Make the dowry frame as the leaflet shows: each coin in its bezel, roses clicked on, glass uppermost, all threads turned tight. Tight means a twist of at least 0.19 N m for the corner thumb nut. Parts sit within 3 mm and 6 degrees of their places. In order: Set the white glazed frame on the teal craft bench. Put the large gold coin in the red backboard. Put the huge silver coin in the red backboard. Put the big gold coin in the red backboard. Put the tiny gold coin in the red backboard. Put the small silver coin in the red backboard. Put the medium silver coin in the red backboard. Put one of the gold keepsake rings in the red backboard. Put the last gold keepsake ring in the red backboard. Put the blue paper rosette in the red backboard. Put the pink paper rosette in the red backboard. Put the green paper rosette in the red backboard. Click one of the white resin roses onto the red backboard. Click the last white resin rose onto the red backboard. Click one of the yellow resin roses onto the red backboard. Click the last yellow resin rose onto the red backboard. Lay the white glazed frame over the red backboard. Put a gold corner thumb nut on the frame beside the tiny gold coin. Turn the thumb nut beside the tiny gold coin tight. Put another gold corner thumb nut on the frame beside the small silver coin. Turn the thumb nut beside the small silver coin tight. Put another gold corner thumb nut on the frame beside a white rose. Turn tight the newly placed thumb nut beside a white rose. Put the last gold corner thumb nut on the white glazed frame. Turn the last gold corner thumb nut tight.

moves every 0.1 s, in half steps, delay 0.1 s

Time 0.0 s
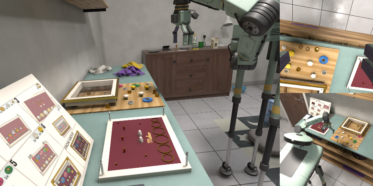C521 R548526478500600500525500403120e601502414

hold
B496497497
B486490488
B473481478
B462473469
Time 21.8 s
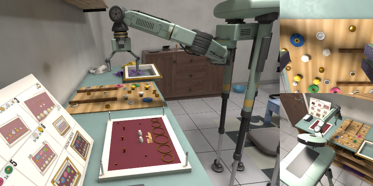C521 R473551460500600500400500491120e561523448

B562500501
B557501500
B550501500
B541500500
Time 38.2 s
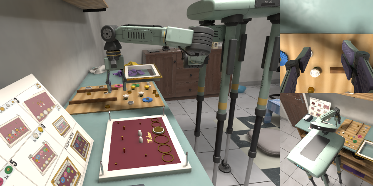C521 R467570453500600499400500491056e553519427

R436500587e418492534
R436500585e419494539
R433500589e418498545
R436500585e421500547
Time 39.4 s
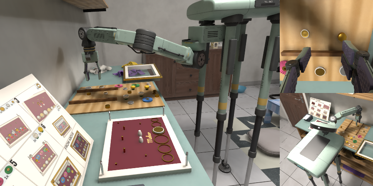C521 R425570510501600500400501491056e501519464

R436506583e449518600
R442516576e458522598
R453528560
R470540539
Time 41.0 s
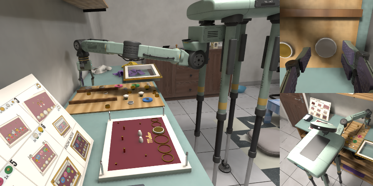C521 R408588533500600500400500491056e487532490

R500512500
hold
hold
R500500500500500500480
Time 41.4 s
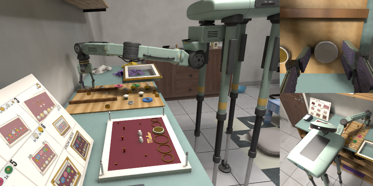C521 R408591533500600500400500491056e487533489

hold
hold
hold
hold
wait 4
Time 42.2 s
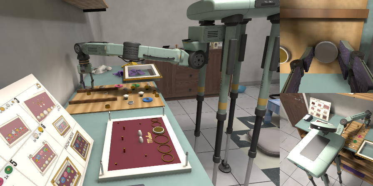C521 R408591533500600500400500491042e487533489

hold
R500500500500500500493
R500500500500500500504
hold
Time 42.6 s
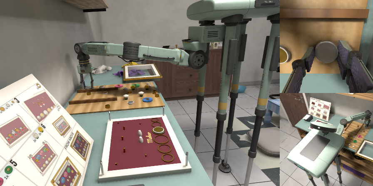C521 R408591533500600500400500491041e487533489

hold
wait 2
R500486500
R500470500
R502442498
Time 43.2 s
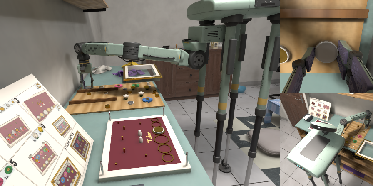C521 R408590533500600500400500491041e487533489

R508424491
R522420470e520456471
R538430444e530454441
R550458424e542466415
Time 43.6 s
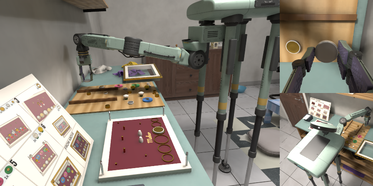C521 R410576530499600500400499491041e489526487

R558484414e551478400
R564496407e557484397
R564498407e560488406
R564500407e564492413
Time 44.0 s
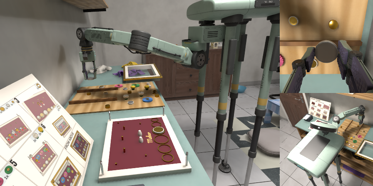C521 R422570513499600500400499491041e499520467

R564502405e570494418
R564502407e572496425
R564502407e575498429
R563502409e576498438
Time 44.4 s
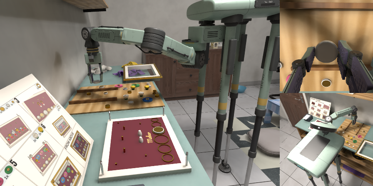C521 R435570493499600500400499490041e514518449

R564502407e579500442
R564500407e580502449
R564502407e581506453
R564500407e582506459
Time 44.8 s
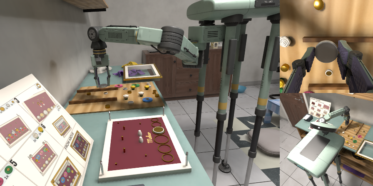C521 R449570473499600500400499491041e532518436

R563500409e580506465
R563500409e580508469
R561502408e577508475
R562502406e576512479
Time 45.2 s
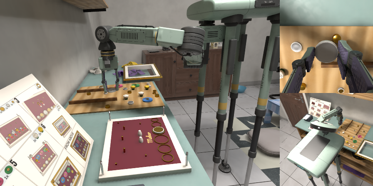C521 R463570453499600500400499491041e549520428

R561500408e573510484
R561500410e569508489
R563500411e567512491
R563500411e562512494
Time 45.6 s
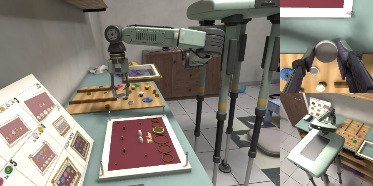C521 R476570433499600500400499491041e566522424

R564500407e556508497
R562500406e553510498
R561500408e547510499
R561502410e542508502
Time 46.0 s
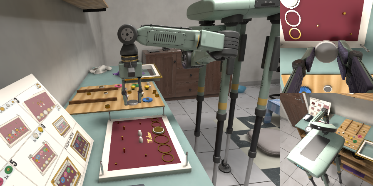C521 R490570412500600500400500491041e579525423

R563502409e538506504
R561502410e530510502
R560508412e526510501
R552530423
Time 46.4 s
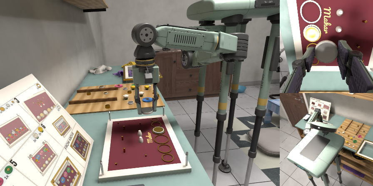C521 R504570393500600500400500491041e587527423

R541548437
R526560462
R511558484
R503542496e505518497
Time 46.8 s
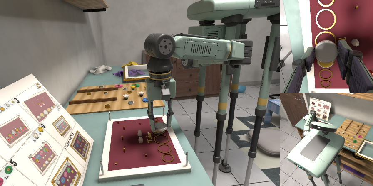C521 R513580379500600500400500491041e591533423

R500526500e502508498
R500512502e504502501
hold
hold
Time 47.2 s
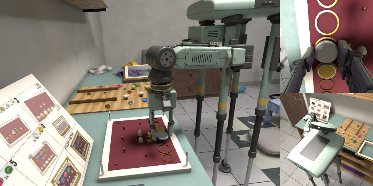C521 R513586379500600500400500491041e592536422

hold
R498502500
R498504498
R498508498
R500510500
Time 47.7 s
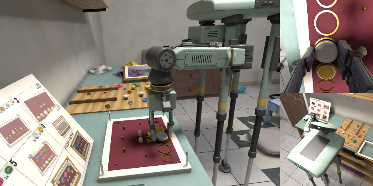C521 R513587378500600500400500491041e592536422

R500510502
R500508500
R500504500
R500502500
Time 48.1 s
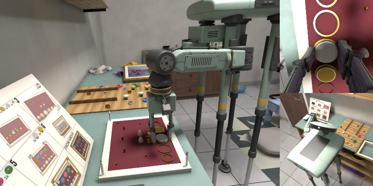C521 R513589379500600500400500491041e592537422

R500502500
hold
hold
R500500500500500500510
hold
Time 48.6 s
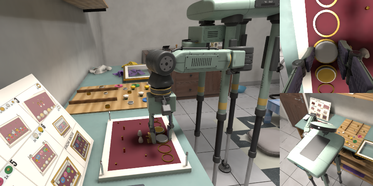C521 R513589379500600500400500491041e592537422

hold
hold
R500498500
R500486500
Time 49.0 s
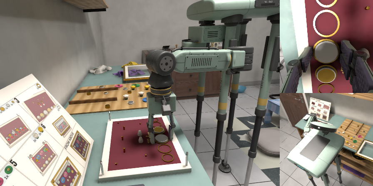C521 R513589379500600500400500491052e592537422

R500470502
R497448505e497470505
R491428515500500500496e491460506
R480424539e487460505
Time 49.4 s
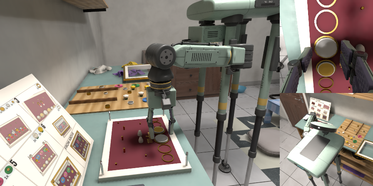C521 R513583379500600500400500490052e591534422

R467438563e489466506
R455466583e487478504
R451486592e484486501
R448498596e480488500
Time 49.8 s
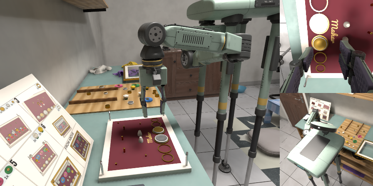C521 R506570391500600499400500491048e589527424

R448500596502500500500e474490499
R448500598e467490500
R450500596e463486501
R450498598e457488500
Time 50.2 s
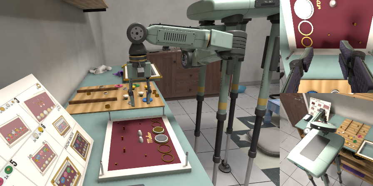C521 R495570412500600499400500491048e583524424

R448498598e451488500
R448500596e446486503
R448502596e440488504
R450500594e437488508
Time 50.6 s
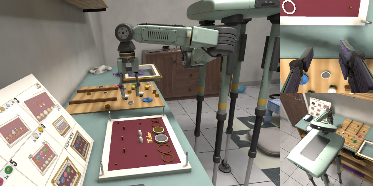C521 R484569434500600500400500491048e573521424

R450498598e433486511
R450498596e430488514
R450500596e427488518
R448500596e419506518
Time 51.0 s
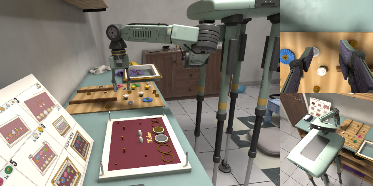C521 R473569455500600500400500491048e558518427

R448500598e413520519
R448500596e413512527
R448500596e417496536
R447500600e418492545
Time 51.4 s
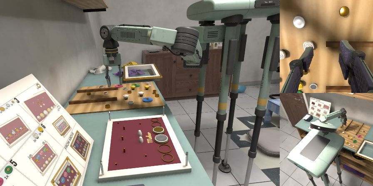C521 R462569475500600500400500491048e540519432

R448500598e420492551
R450500598e423494556
R450498596e427496559
R448498596e428498565
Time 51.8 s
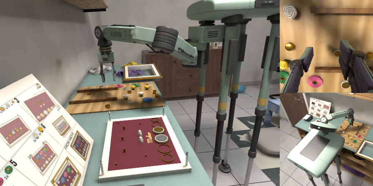C521 R450569497500600500400500490048e522517443

R448500596e431500570
R450500598e434502574
R450502598e437504579
R452510588e446510575
